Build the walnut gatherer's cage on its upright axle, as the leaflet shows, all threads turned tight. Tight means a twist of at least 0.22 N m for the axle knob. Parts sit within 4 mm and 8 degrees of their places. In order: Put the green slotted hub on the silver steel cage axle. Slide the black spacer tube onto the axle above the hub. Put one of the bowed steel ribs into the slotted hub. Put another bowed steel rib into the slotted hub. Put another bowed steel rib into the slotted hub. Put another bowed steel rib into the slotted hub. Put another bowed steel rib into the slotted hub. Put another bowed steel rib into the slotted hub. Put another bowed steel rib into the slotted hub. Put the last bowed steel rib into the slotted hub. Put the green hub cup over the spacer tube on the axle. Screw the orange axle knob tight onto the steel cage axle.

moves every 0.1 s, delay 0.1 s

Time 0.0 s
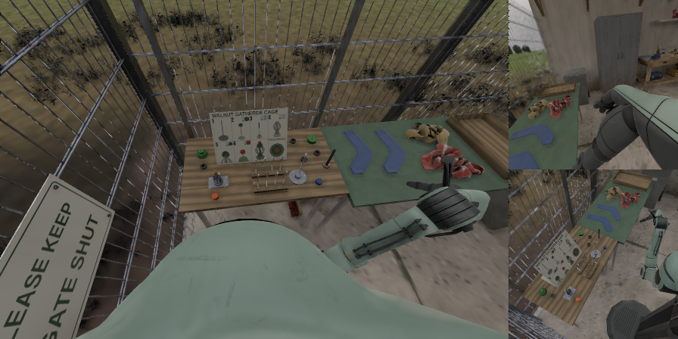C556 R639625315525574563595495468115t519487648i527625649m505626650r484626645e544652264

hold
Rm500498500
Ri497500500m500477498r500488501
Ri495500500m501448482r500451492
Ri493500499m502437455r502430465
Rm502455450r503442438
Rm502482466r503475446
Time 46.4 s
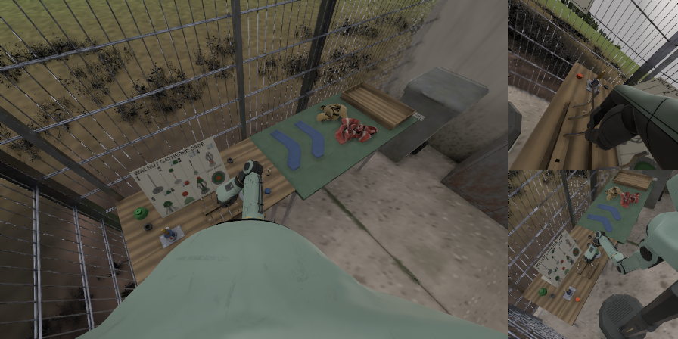C556 R465721345489599494407487466000t520547648i523564650m508553586r486548577e498660278

R500480500m500500496r500500497
R501473500500501500500i501486494r500500497
R505471501500504500500t502513495m500500496r500501497
R516472504500513500500m500500496r500501497
R528475507500522500500
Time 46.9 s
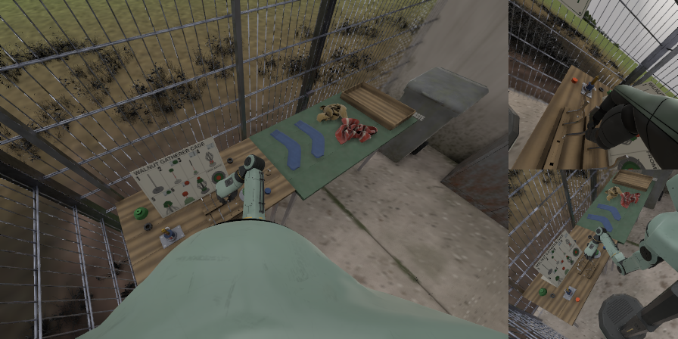C556 R468707346488599496404488475000t519547648i522564650m508553580r486549572e499660275

R536477510500527500500i502487495m500500497r500501497
R540478512500529500500m500501497r500501497
R541480515500529500500
R541481519500527499500r500501498
R540483524500524499500
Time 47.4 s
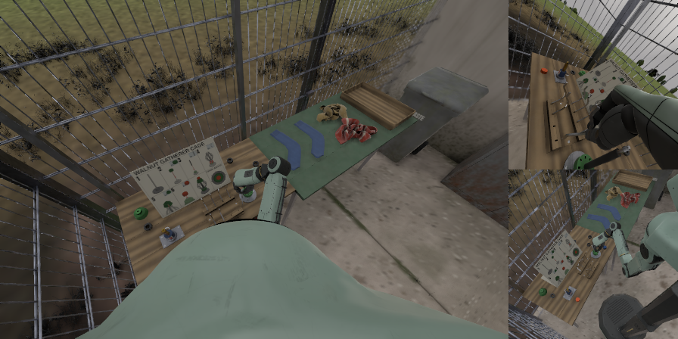C556 R489695353488599503404487527000t519547648i522564650m508554576r486551568e504662269

R537486528500522499500
R529493533500520499500
R520500537501518499500
R507510539501515498500
R496518539501512498500
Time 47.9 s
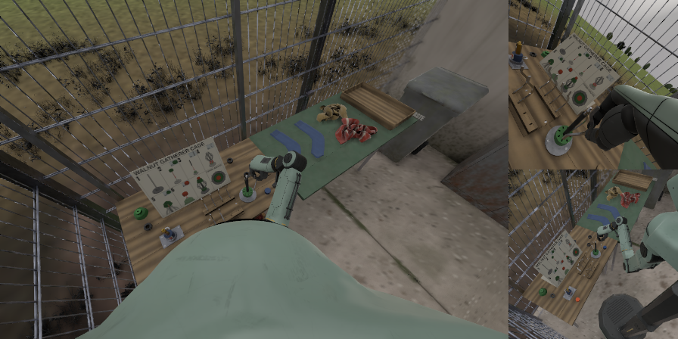C556 R503693372490599506420488559000t519547648i522564650m508554576r486551567e508660276

R488527529501508499500
R486530518501505499500
R487526508
R491519502501501500500
R495511499
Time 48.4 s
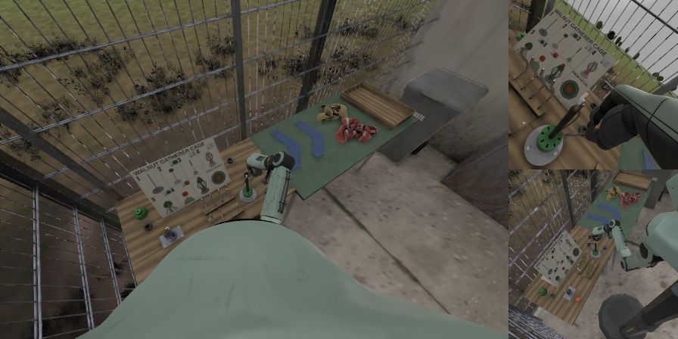C556 R498706381492599507426489566000t519547648i522564650m508554576r486551567e507659278

hold
hold
hold
hold
R500500500500499500500
R500501500499497500500
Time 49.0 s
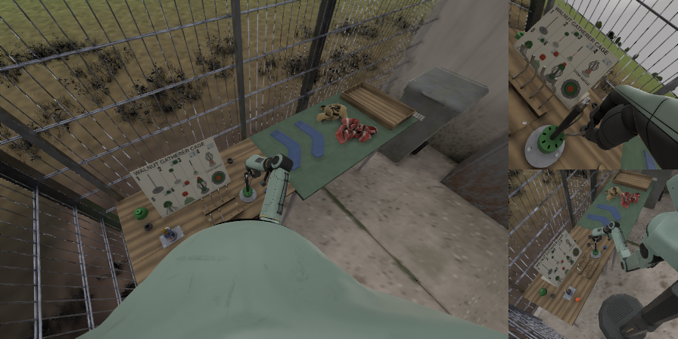C556 R497707381492599508426489566000t519547648i522564650m508554576r486551567e506659278

R500502500
R500503500
R499505500
R498505500
R499505500
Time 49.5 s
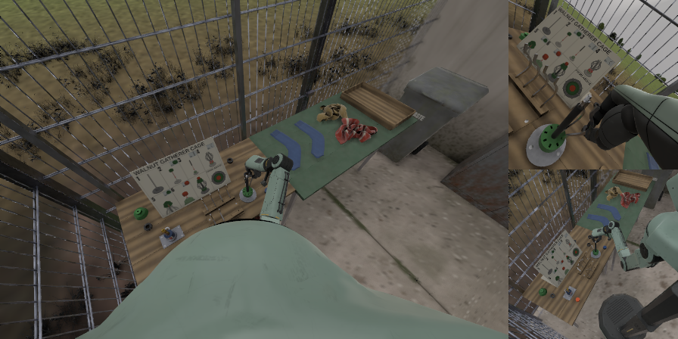C556 R497709381491599507424489564000t519547648i522564650m508554576r486551567e507659279

R500505500
R500504500
R500503500
hold
hold
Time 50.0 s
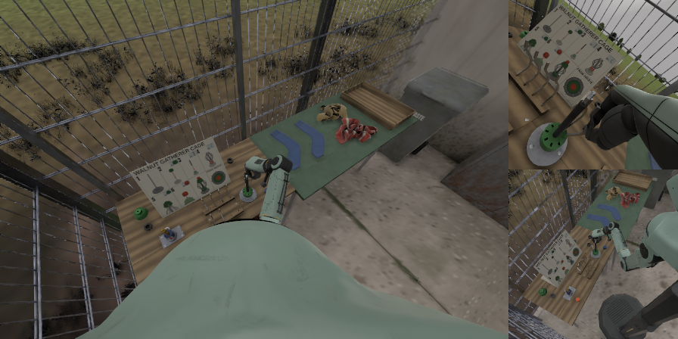C556 R497711381491599507424489564000t519547648i522564650m508554576r486551567e507659278

hold
R500502500
R500505500
R500505500
R499503500500499500500
R498501501500496500500t503514495
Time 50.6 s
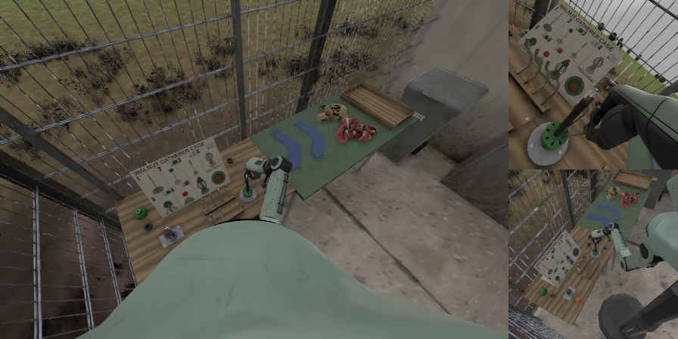C556 R497713381491599507424489564000t519547648i522564650m508554576r486551567e507659279

R497500502500491500500
R495499503500487500500
R493499504500484500500
R492500503500482500500
R492500502500482500500
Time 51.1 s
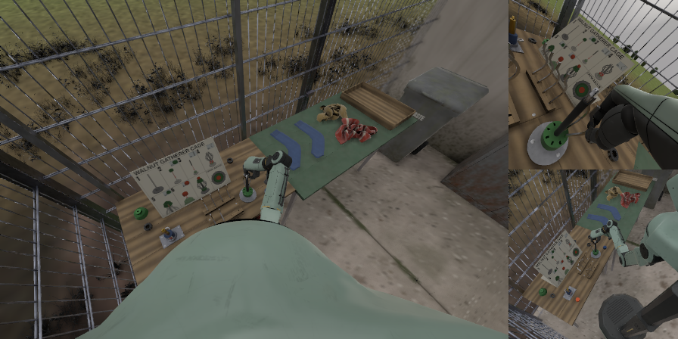C556 R493713382490599504410489542000t520547648i522565650m508554576r486551567e508655288

R492499502500482500500
R493499501500482500500
R493500501499483500500
R492500500499483500500
R491499499500482500500
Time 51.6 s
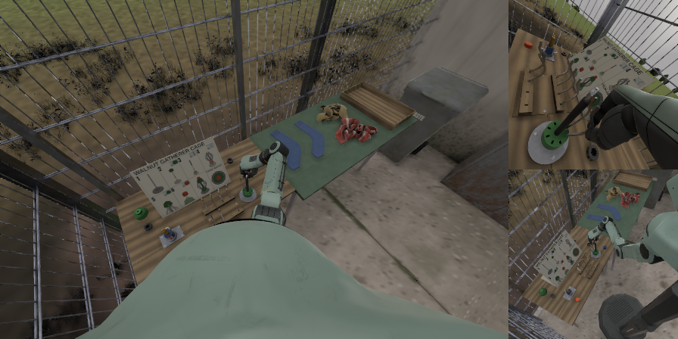C556 R489713383489599501401489510000t520547648i522565650m508554576r486551567e509647301

R492499499500482500500
R493499499500484500500
R494500499499487500500
R497500499499493500500
R499499500500498500500
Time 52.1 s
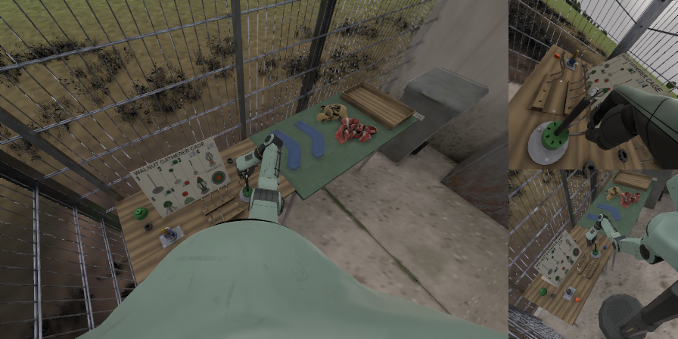C556 R486713382490599498402489484000t520547648i522565650m508554576r486551567e508640311

hold
R500500499
hold
hold
Rt502507498i501493498
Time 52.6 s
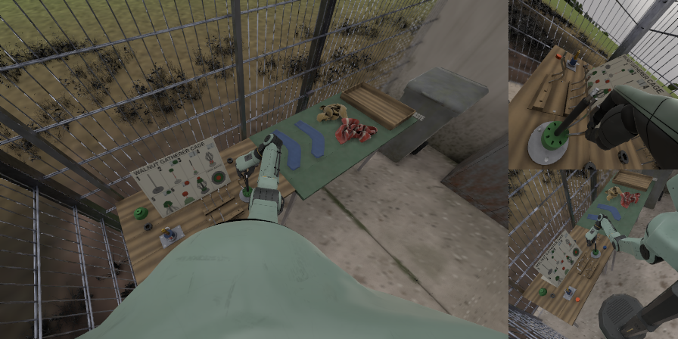C556 R486713382490599498402489483000t520547648i522565650m508554576r486551567e508640311

R500501500t500499500i500499500
Ri500500499
Ri500500499
Rt500500499i500501500
Rt500499500i500501500
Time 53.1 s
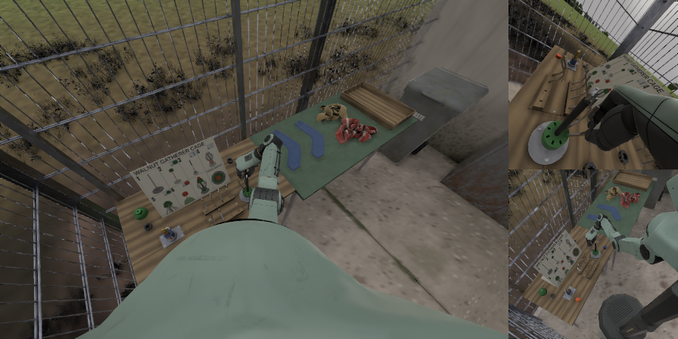C556 R486713382490599498402489483000t519545648i522566650m508554576r486551567e508640311

R500499502t500496500i499505500
R499497504
R495491508m500500502r500499502
R491486510t500498500m500498505r500499506
R481480504500499500500i500502500m500498509r500498509
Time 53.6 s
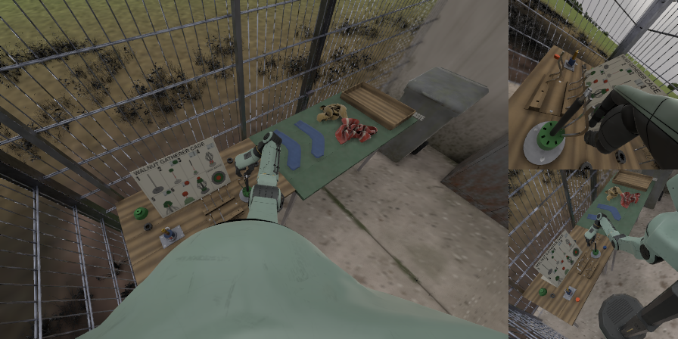C556 R484709385490599498402489483002t519541648i521571650m508553579r486550570e507638314

R471477494m500500506r500498508
R465478484m500501505r500499506
R462479477t500499501m500500503
R461480473m500500503
R462481470499498501500m500500503r500500501
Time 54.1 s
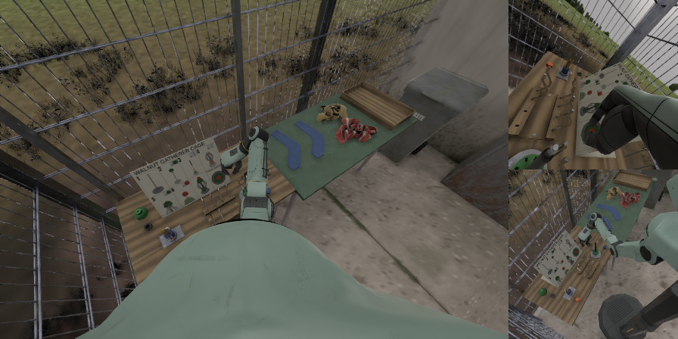C556 R465697377490599498402490483004t519539649i521573650m508553587r486549579e499647303

R465482467499496501500
R469484464499494501500
R476491464498492502500
R484499465498492502500
R493515467499493501500
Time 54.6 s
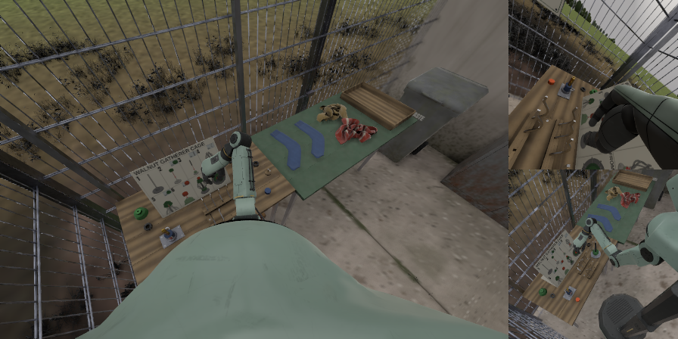C556 R450691358489599496405488471004t519539649i521573650m508553589r486549580e493654290

R499529468499495501500
R505539470499497501500
R509542474499498501500
R510541478
R510538482500499500500
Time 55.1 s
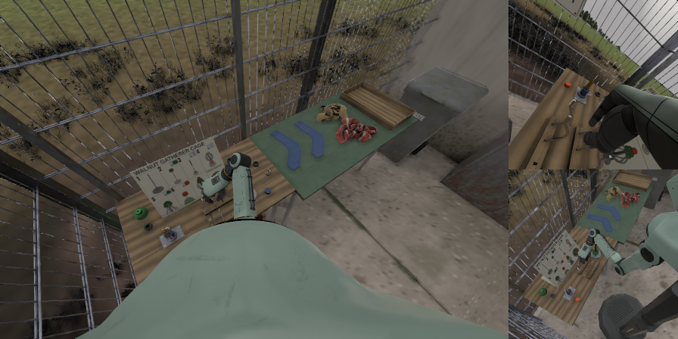C556 R453711343488599494407487466004t519539649i521573650m508553589r486549580e495660276

R508529487
R505519492
R503510496
hold
R500500500
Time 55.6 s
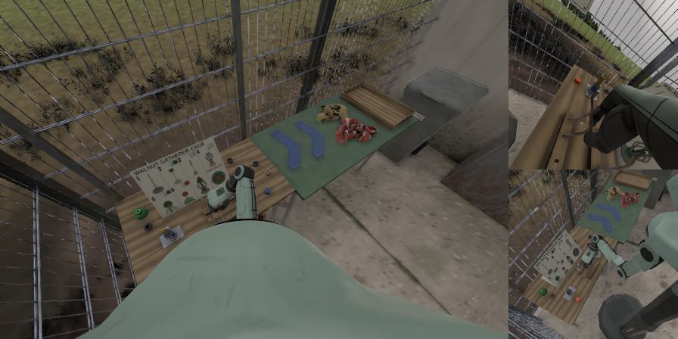C556 R455720338488599494407487465004t519539649i521573650m508553589r486548580e496661272

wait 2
R500500500t500503500
Rt500506500i500497501
R500501500t500506500
Rt500506499i500496500
Rt500506500i500494500
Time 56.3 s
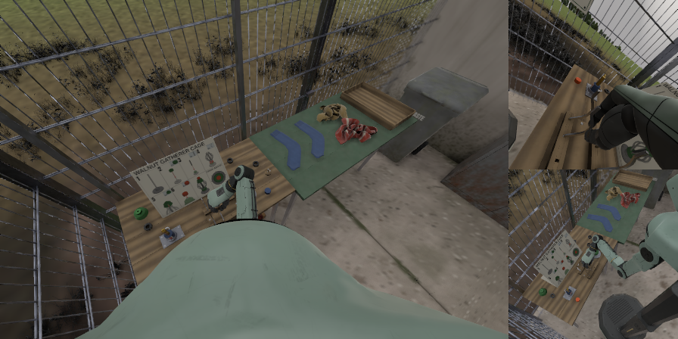C556 R455721338488599494407487465000t519546649i521570651m508553589r486548580e496661272

Rt500505500i501494500
Rt501500500i500497500
Rt501505497i501493497m500500499r500500499
Rt501511495i502488495m500500496r500500496
R500498500t502516494i503486494
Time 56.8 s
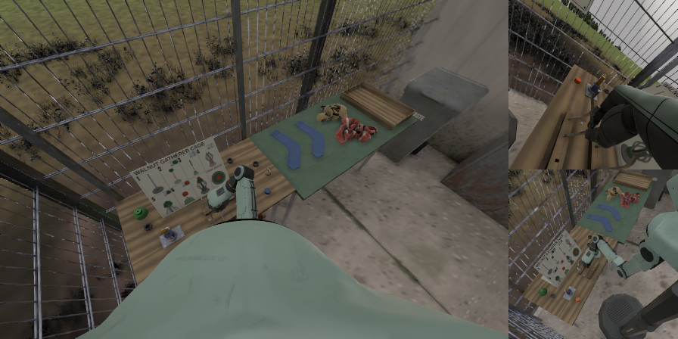C556 R455721338488599494407487465000t519548648i522566650m508553588r486549578e496661272

R500488500m500500496r500500496
R500478500500501499500m500500496r500500497
R502470500500502499500m500500496r500500497
R507467502499505500500m500500496r500501497
R520468508499515500500
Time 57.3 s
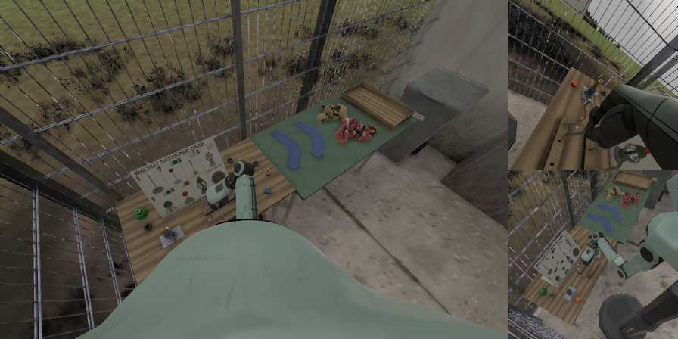C556 R457708339489599495406488469000t519549648i523566650m508553581r486549572e496662271

R533469514500524500500i501486495m500500497r500501497
R542472517500528500500m500500497r500501497
R545476520500528499500
R545479522500527499500m500501498r500501498
R545481524500525499500
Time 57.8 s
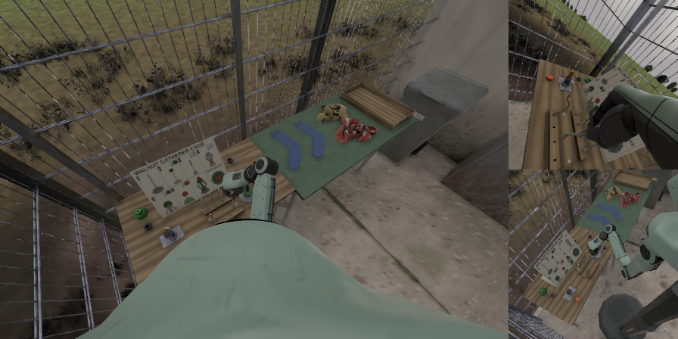C556 R478693349488599501402488518000t519549648i522566650m508553577r486551568e501663267

R545483527500524499500
R544486531500524499500
R538492537500522499500
R530500542500519499500
R518512543500514498500
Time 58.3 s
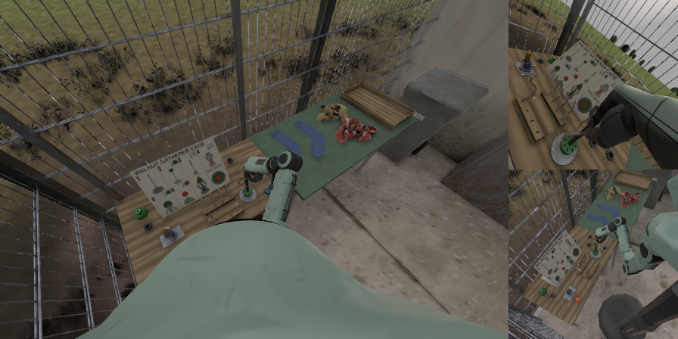C556 R499688367489599505418489556000t519549648i522566650m508554576r486551568e507660274

R507523540501510498500
R496532530501506499500
R489536518501504499500
R488531508
R491522501
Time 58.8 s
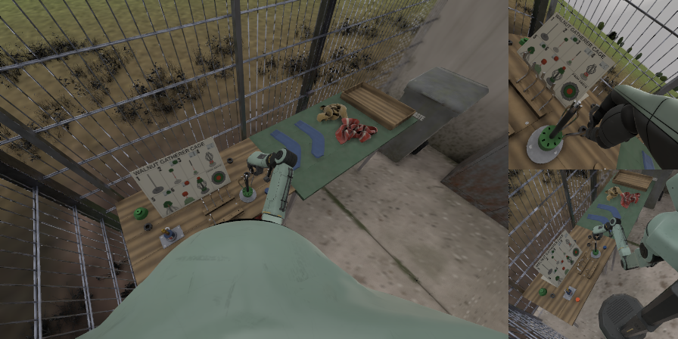C556 R498703381491599505425490565000t519549648i522566650m508554576r486551568e507659279

R495512500
R498504500
hold
hold
hold
R501503500501498502500
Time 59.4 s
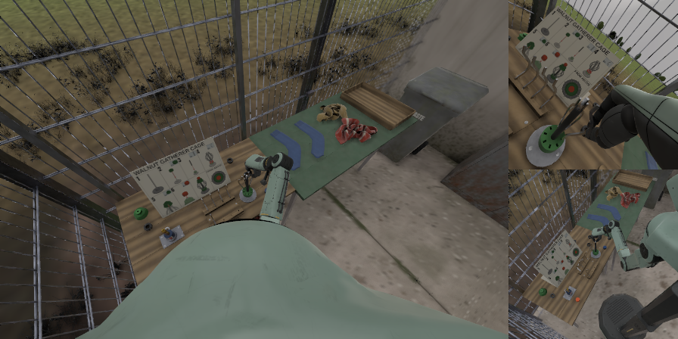C556 R497706381492599506425490565000t519549648i522566650m508554576r486551568e506659278

R501506501502497503500
R500507502501498502500
R499506501
R499505500
R499505500
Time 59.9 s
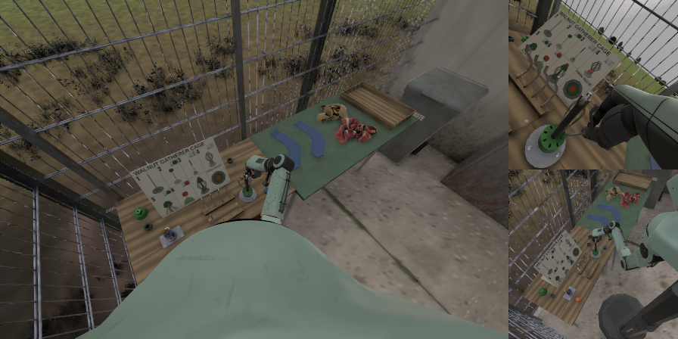C556 R497709381489599507423487563000t519549648i522566650m508554576r486551568e507659279

R500504500
R500502500
hold
R500500500
hold
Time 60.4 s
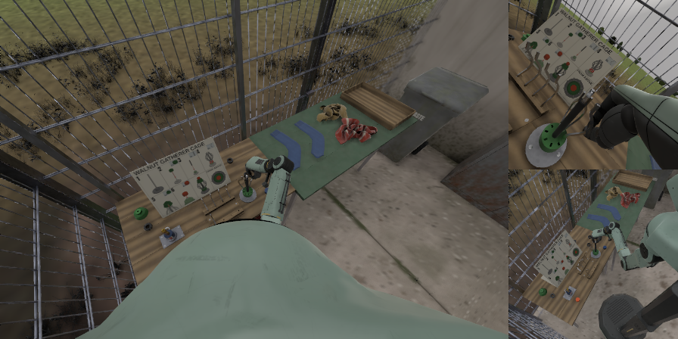C556 R497711381489599507423487563000t519549648i522566650m508554576r486551568e507659279

hold
hold
R500502500
R500504500
R500503500
R500502500500499500500
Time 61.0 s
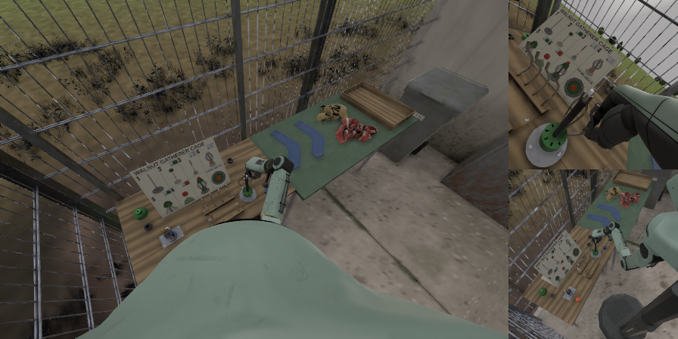C556 R497712382489599507423487563000t519549648i522566650m508554576r486551568e507659279

R498501501500496500500t503514495m500500499r500501500
R496500502500492500500
R495500503500487500500
R494500503500484500500
R493500503500483500500
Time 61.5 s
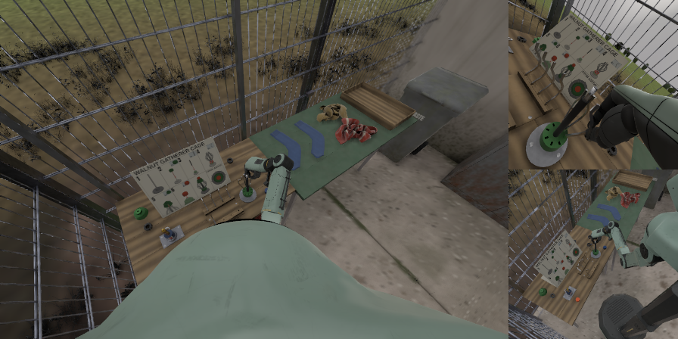C556 R495713383488599506414487550000t519549648i522566650m508554576r486552568e509655287

R492500502500482500500
R492499502500482500500
R492499502499483500500
R492500501499483500500
R492500500500483500500
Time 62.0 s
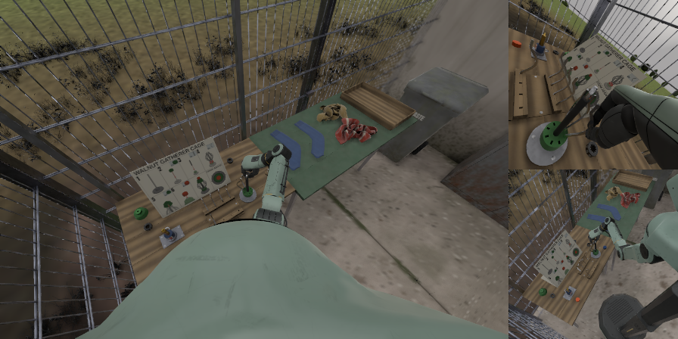C556 R491713383487599501403487519000t520549648i522566650m508554576r486552568e510648300

R492500500500483500500
R492500499500483500500
R493499498500484500500
R494499499499487500500
R497500499499493500500
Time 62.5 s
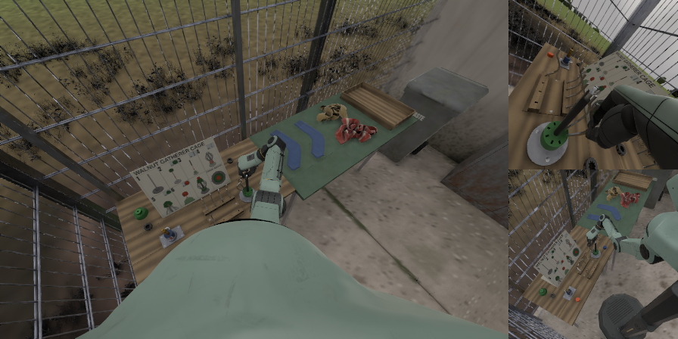C556 R486713383487599497402487487000t520549648i522566650m508554576r486552568e509639312

hold
R500499500
hold
hold
hold
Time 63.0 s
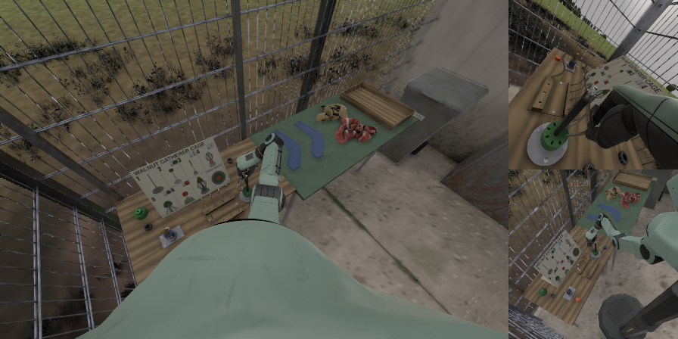C556 R486712383487599496402487483000t520549648i522566650m508554576r486552568e509638313

hold
R500501500t503512496i502487495
Rt501506498i501494498
Rt500499500i500501500
hold
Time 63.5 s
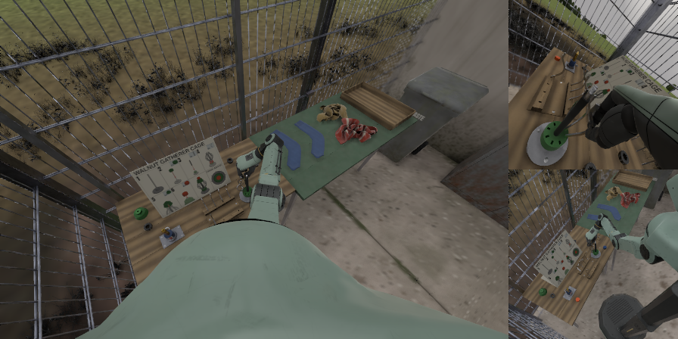C556 R486713383487599496402487484000t520548648i522567650m508554576r486552568e509638313

hold
Rt500499500i500501500
R500499501t500498500i500502500
R499497503t500494500i499505500m500500502r500499502
R496491508r500498506
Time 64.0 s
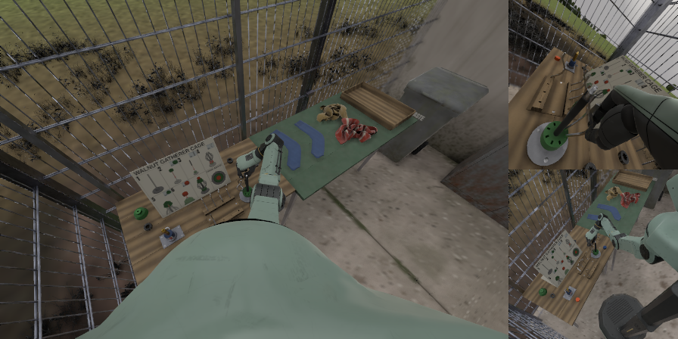C556 R486712383487599496402487484000t519545648i522569650m508554576r486552568e509637314

R491486510m500499508r500497508
R482481503t500498500m500496507r500498508
R475478493m500499508
R471479484m500500506r500500503
R469480478m500502504r500500502
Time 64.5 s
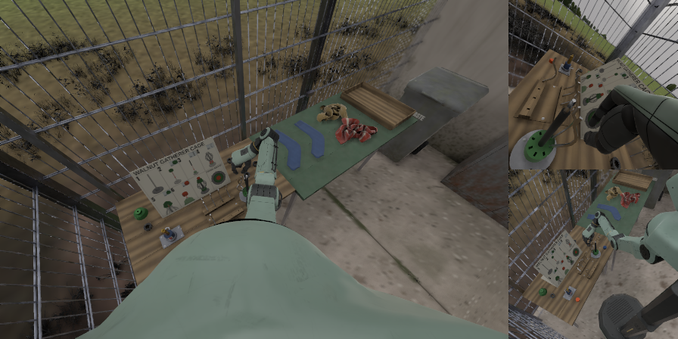C556 R477703383487599496402487484003t519540648i521573650m508552586r486549578e504642309

R468481474m500500503
R466481471500499501500
R464482469500498501500m500500501
R464483467499497501500
R464486466499495500500
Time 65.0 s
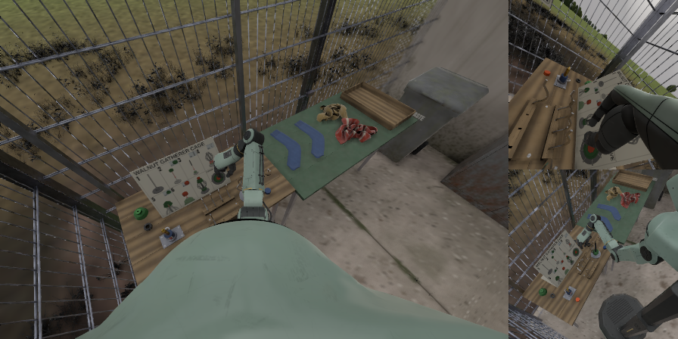C556 R458692369487599497403487482003t519540648i521573650m508552590r486549580e496652295

R464488465499494500500
R468495466499493501500
R475504468499493501500
R484516469499494501500
R493529469499495500500
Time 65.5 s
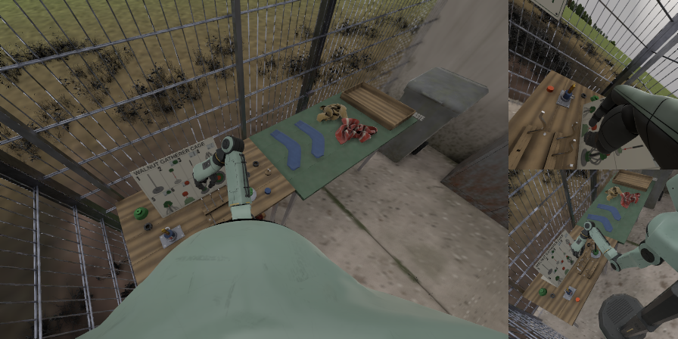C556 R442690350488599495405487471003t519540648i521573650m508552590r486549580e491657283

R500538470499496500500
R504542474500497501500
R508542478
R510539481
R508532485
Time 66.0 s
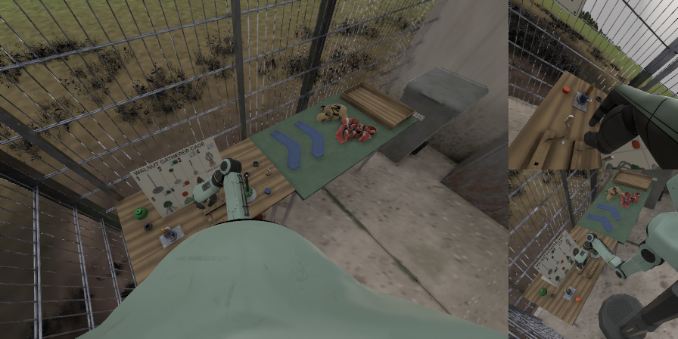C556 R443712336488599494407487465003t519540648i521573650m508552590r486549580e493662269

R506523490
R504513495
R502505498
hold
R500500500
